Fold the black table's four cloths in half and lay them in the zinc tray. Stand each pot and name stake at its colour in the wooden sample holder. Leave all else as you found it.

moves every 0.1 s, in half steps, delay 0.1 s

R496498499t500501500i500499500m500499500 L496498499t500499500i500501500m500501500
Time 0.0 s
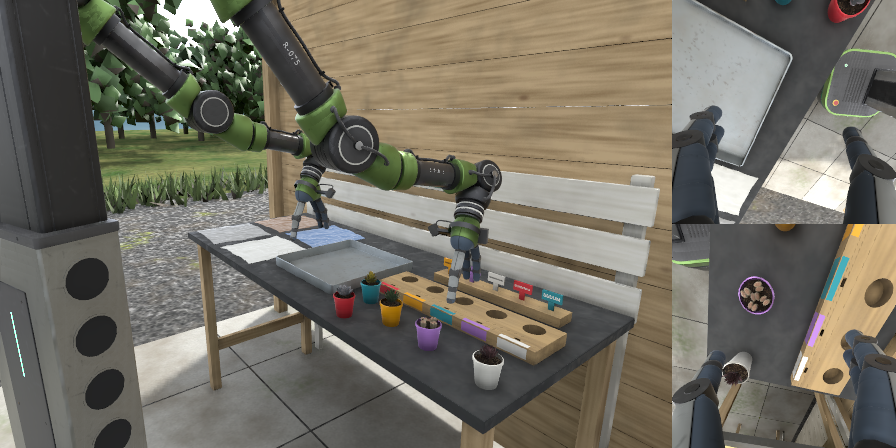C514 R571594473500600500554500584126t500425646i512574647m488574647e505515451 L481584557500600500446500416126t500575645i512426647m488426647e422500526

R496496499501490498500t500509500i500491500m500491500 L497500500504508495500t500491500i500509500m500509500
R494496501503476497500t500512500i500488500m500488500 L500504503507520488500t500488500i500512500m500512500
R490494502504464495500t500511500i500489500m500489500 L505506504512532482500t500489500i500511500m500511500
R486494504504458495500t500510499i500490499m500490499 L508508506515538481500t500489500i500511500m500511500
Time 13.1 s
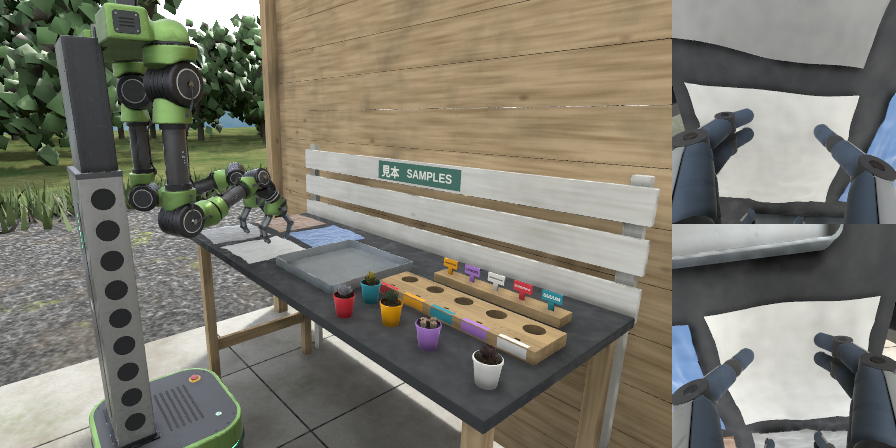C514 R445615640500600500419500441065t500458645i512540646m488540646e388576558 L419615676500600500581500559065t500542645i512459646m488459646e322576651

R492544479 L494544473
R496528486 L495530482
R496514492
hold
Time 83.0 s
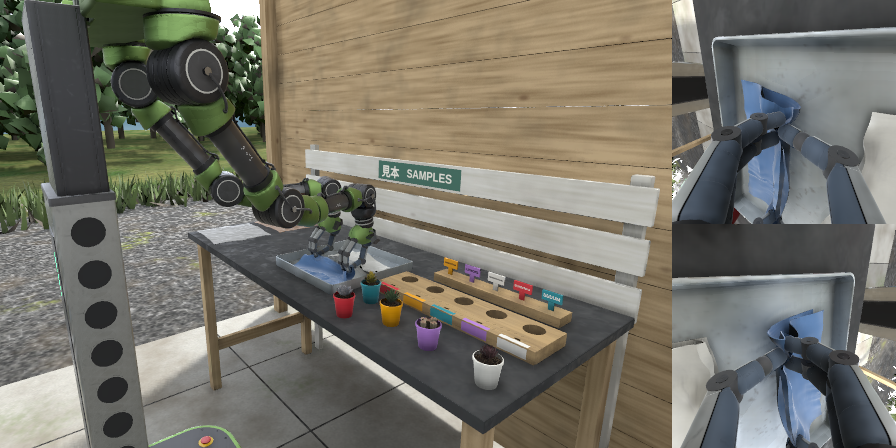C514 R511621575460586470430450449000t500495641i512507644m488507644e465557517 L484621611459586470569551551000t500503641i512493646m488489643e415557584

R512508508499500502500 L510508508499500502500
L507506504499500502500
hold
R498500499
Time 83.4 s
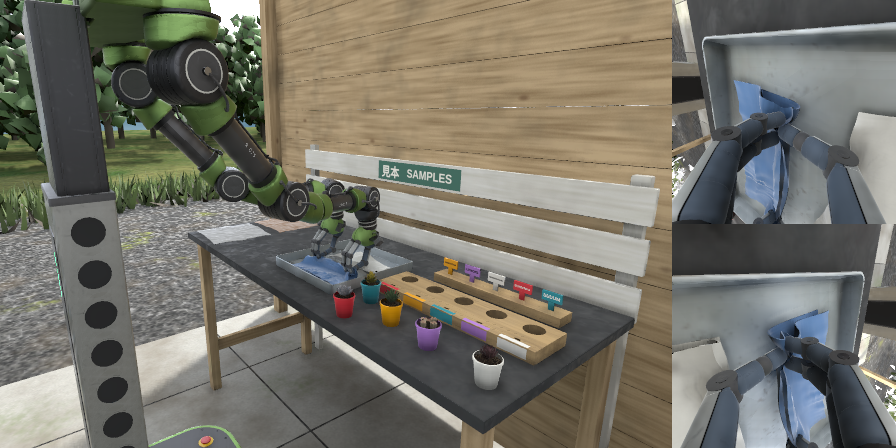C514 R513623577458586469431448449000t500495641i512507644m488507644e468554520 L487623612458585469569552551000t500503641i512493646m488489643e419554586

L498498499
hold
L498498499
Rt500517490i500485493m500484492 Lt500484491i500520490m500513495
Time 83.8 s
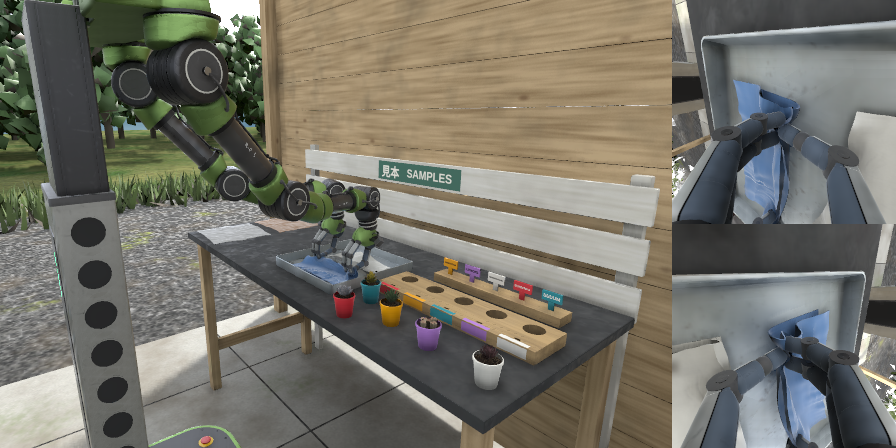C514 R513623577458586469431448449000t500495641i512507644m488507644e468554520 L487623612458585469569552551000t500503641i512493646m488489643e419554586

R500498500497500501500t500505498i500495498m500495498 Lt500496498i500508496m500505499
Rt500492503i500507502m500507502 Lt500511503i500494500m500496502
Rt500487504i500511502m500511502 Lt500516505i500489501m500493503
Rt500485504i500512502m500512502 Lt500518505i500488501m500492503
Rt500491502i500507501m500507501 Lt500510502i500492501m500495501
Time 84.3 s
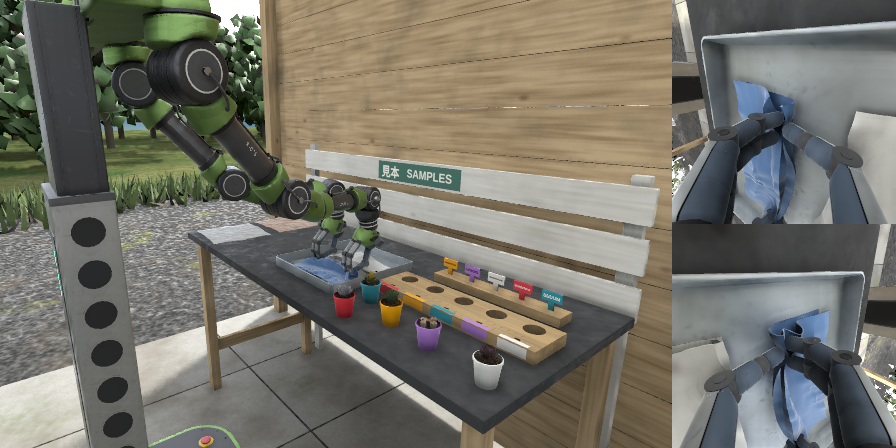C514 R513623577458585468432447450005t500489643i512511645m488511645e469553521 L487623612458585469569552551006t500511643i512489646m488486645e419554586

R500498500503500497500t500497501 L500498500501500498500t500503500i500497500
R502500501508500490500 L503500503505500491500t500499500
R504500501511500485500 L505500504509500486500
R505500504512500483500 L505500504512500483500t500498500i500502500m500502500
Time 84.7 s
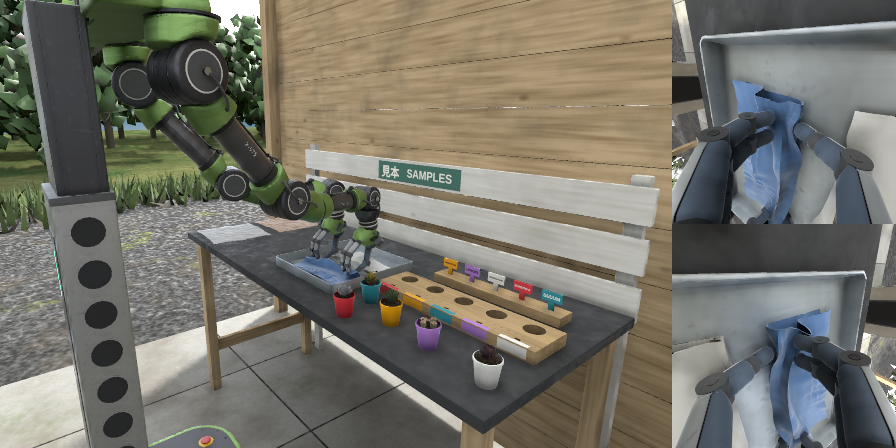C514 R513623577459586470431449449021t500480646i512518646m488518646e468554520 L487623613459586470569551551021t500520645i512482646m488482646e418554586

R507500504512500483500 L507500504515500482500t500494498i500505499m500505499
R507500504513500481500 L507500504515500482500t500492497i500507498m500507498
R507500504511500485500 L507500504511500485500t500495498i500505499m500505499
R506500506 L509498505t500499500i500502500m500502500
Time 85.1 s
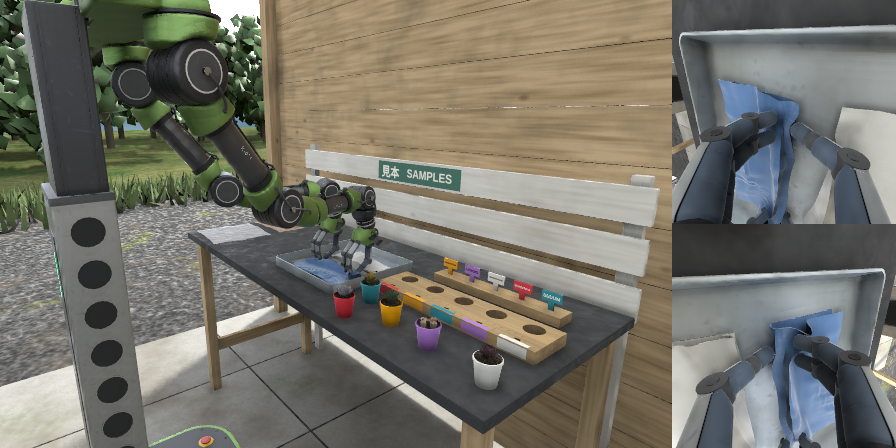C514 R515624578468592476426460446021t500481646i512518646m488518646e464558516 L489624614468592477574539555012t500514644i512486646m488486646e413559584

R508498507 L506500506t500502501i500499501
R508500507 L508498507m500499501
R509500505 L508500507t500506502i500495501m500495501
R509498505 L509498505m500495501
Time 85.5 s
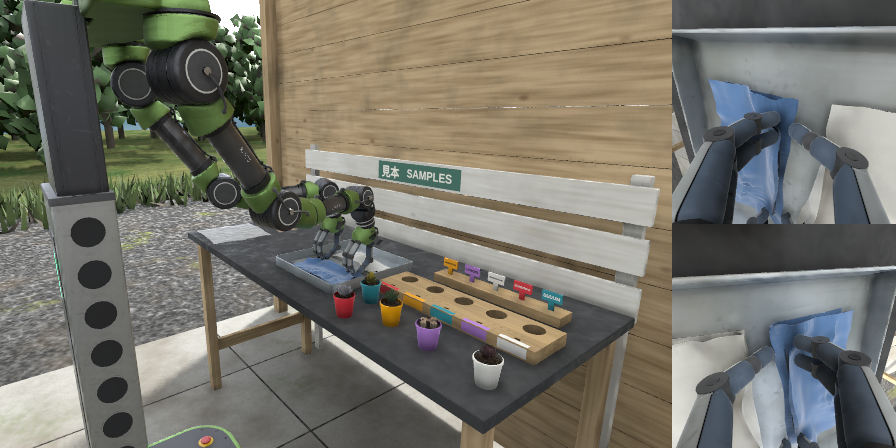C514 R517624580472594479425465444021t500481646i512518646m488518646e463559515 L490624615472594479575535556010t500514644i512487646m488487646e413559583

R508488507501500498500 L508488507501500498500
R510470508504500495500 L510470508504500495500
R510454508507500492500 L512454508507500492500
R510446508507500492500 L512446508507500492500
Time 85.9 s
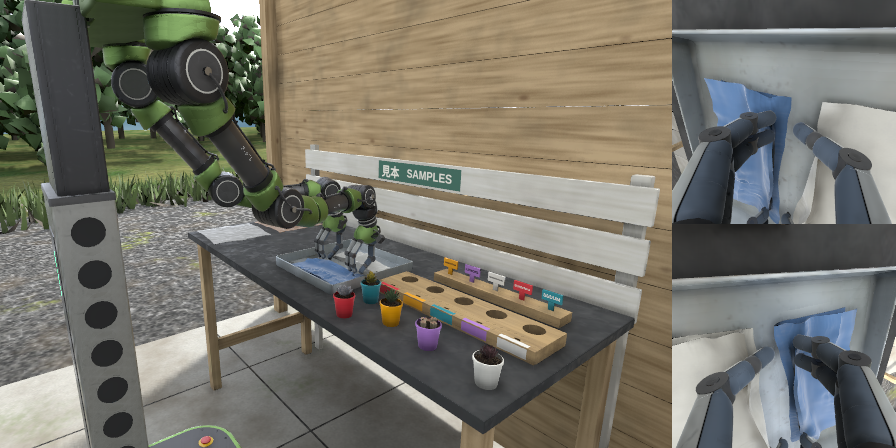C514 R518623581473594479424466444021t500481646i512518646m488518646e464558516 L492622616473594480576534556019t500519645i512483646m488483647e414558584

R505444504507500492500 L507444504507500492500
R498446499508500490500 L496446499508500490500
R488450492508500490500t500491500i500508500m500509500 L486450491508500490500t500508500i500491500m500491500
R478450484508500490500t500483500i500517500m500517500 L476452484508500490500t500517500i500483500m500483500
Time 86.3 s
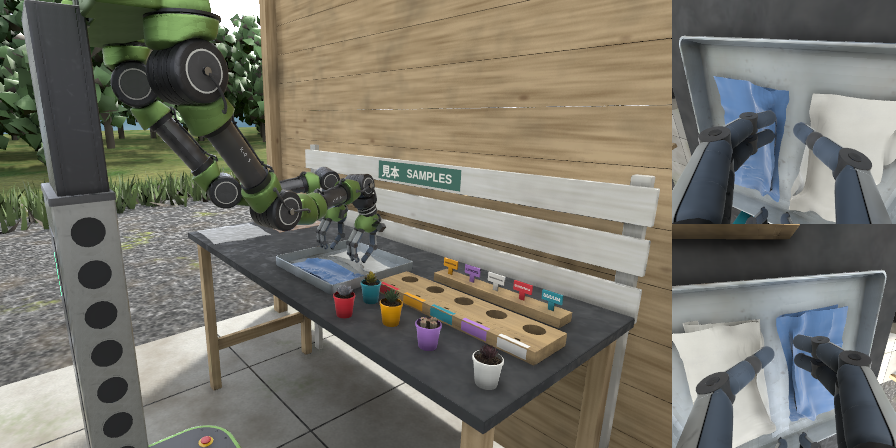C514 R520614582478596484423472443021t500481646i512518646m488518646e463559515 L494613618478596484577527557019t500519646i512483646m488483647e413559583

R473450478508500490500t500482500i500518500m500518500 L473450478508500490500t500518500i500481500m500481500
R470452477508500488500 L472452478508500490500m500487500
R470452477508500488500 L472452478508500490500
R471452480508500490500 L469454479508500490500
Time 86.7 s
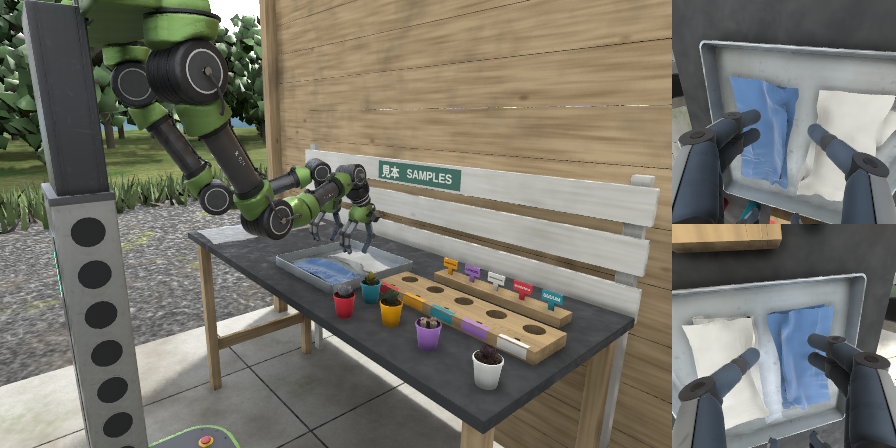C514 R516605579484598488421481442055t500463646i512535646m488535647e458564510 L490605615484598488579520558054t500536646i512465647m488465647e406564579

R472452478508500490500 L469452479508500488500
R472454478508500490500 L470454477508500488500
R470454477508500490500 L472452478508500490500
R471452480508500490500 L472452478508500490500
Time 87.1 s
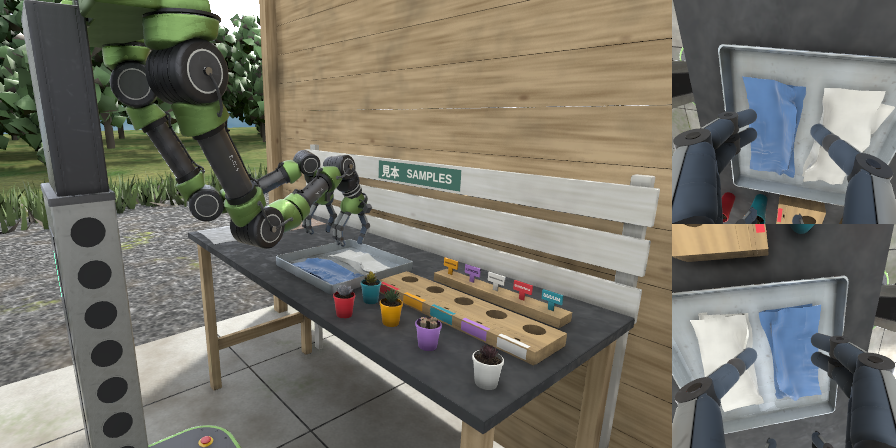C514 R512598576491599493420489441059t500461646i512537646m488537646e452568504 L485597612491599493580511559058t500538646i512462646m488463647e399568576

R471452480508500490500 L472452478508500490500
R472452478506500489500 L469454479508500490500
R475462481505500491500 L474462483507500492500
R485476489 L483476488
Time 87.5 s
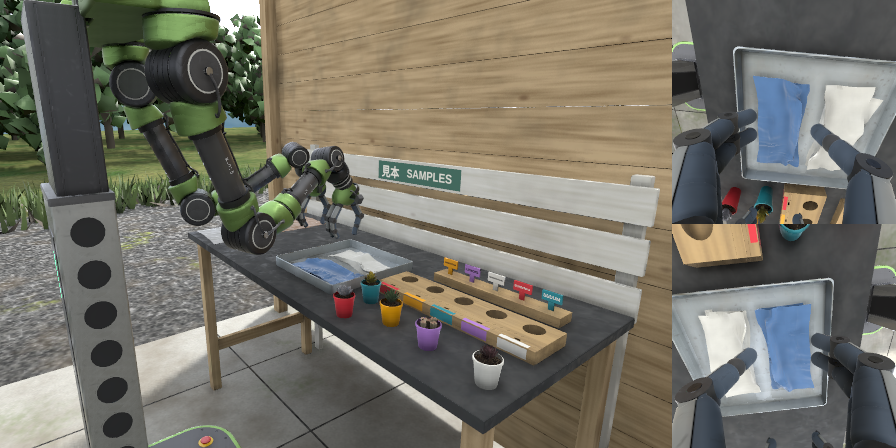C514 R507590573497600498419497441059t500461646i512537646m488537646e448570500 L481589608498600498580503559058t500538646i512462646m488463647e394570573

hold
R498496499
L500500500500500500500
R498498499
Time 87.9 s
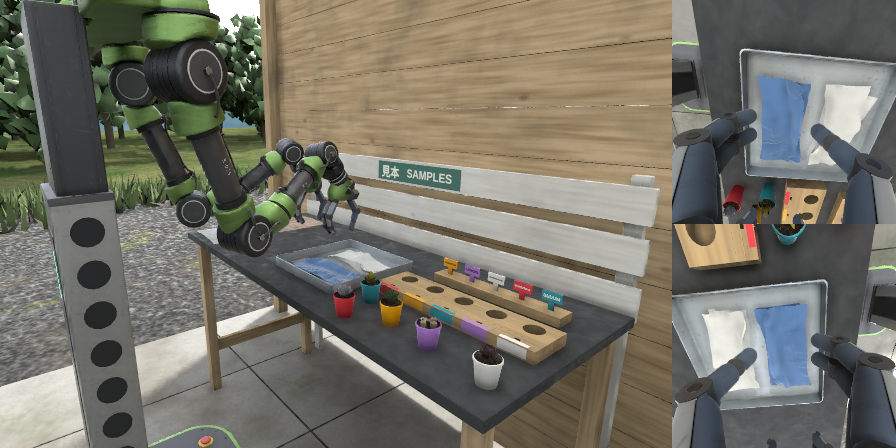C514 R505587571500600499420499441059t500461646i512537646m488537646e447571499 L479587607500600500580500559058t500538646i512462646m488463647e392571572

hold
hold
hold
R499498497 L496498499
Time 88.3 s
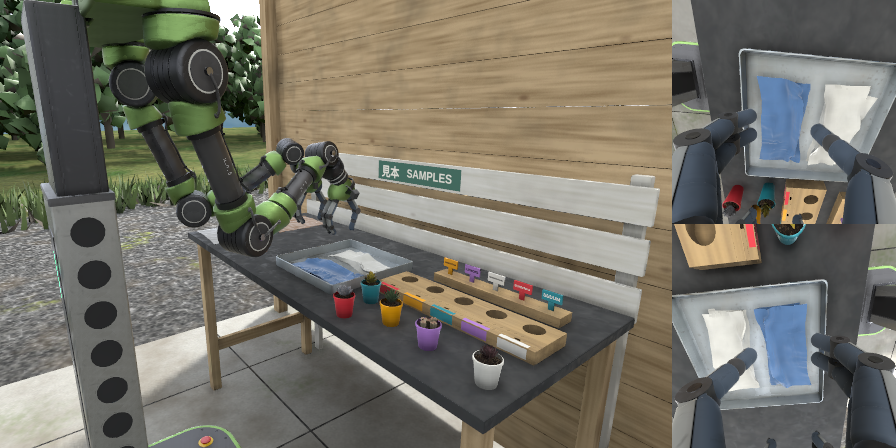C514 R505587571499600499420499441059t500461646i512537646m488537646e447571499 L479587607500600500580500559058t500538646i512462646m488463647e392571572

hold
hold
L499498497
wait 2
R507506504t500509500i500492500m500492500 L508506507t500492500i500508500m500508500
R515514511t500512500i500488500m500488500 L518514516t500488500i500512500m500512500
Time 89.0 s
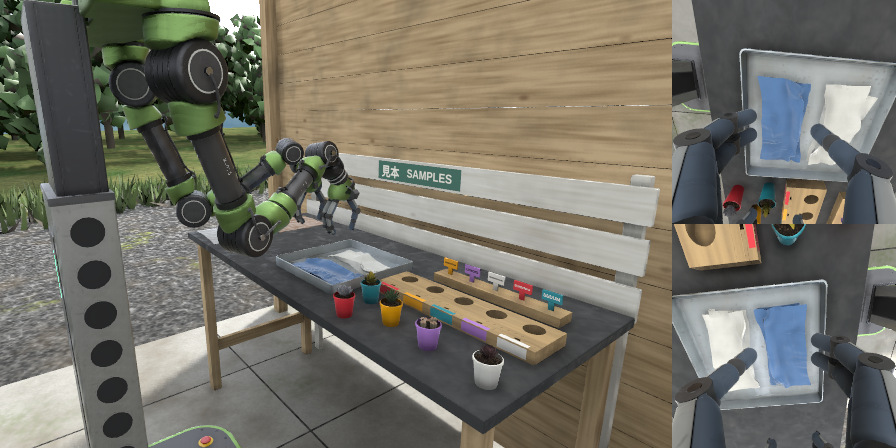C514 R505587571499600499420499441059t500461646i512537646m488537646e447571499 L479587607500600500580500559058t500538646i512463647m488463647e392571572

R525522519t500512500i500488500m500488500 L526522523t500488500i500512500m500512500
R530526523t500513500i500488500m500488500 L531526527t500488500i500512500m500513500
R534530524t500504499i500498500m500498500 L535530528t500497499i500502499m500503499
R536530525503500499500t500513496i500491498m500490498 L538530532t500487496i500510498m500510497
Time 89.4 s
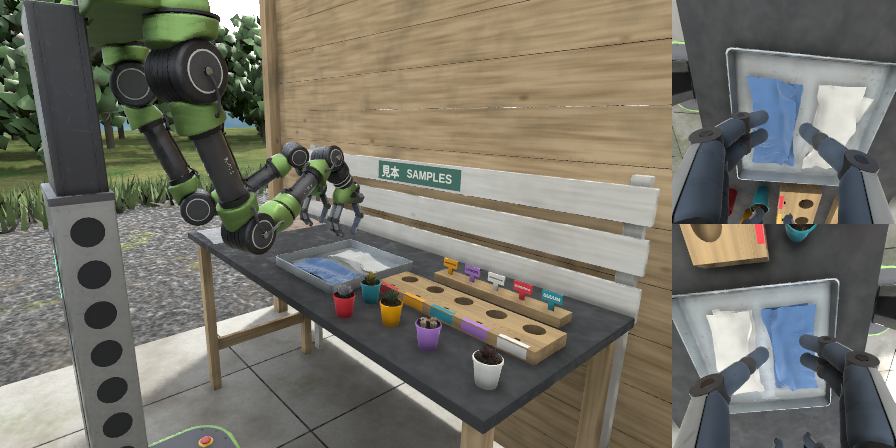C514 R510590575499600499419499441030t500477646i512523646m488523647e449570501 L484591611499600500580501559030t500524646i512476647m488477647e395570574

R538532525t500504500i500496500m500495500 L539532534t500496500i500505500m500504500
R540534526t500502501 L540534537i500503501
R543536529t500501500i500499500m500499500 L542536537t500499500i500501500m500501500
R543538529t500513495i500490497m500490497 L544536538t500487495i500510497m500510497
